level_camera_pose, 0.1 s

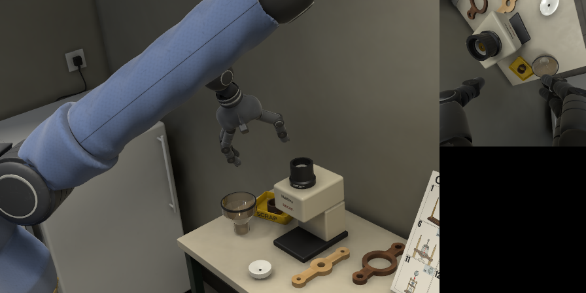R 15 721 1425, 30 90 31, -95 31 1, 113, tips 0 -68 177, 15 67 178, -15 67 178. Camera 1008, -5 45 89, 99 12 0
R504680606530590531405531501113t500500500i500500500m500500500

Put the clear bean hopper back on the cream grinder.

R498683609529590533418541461113
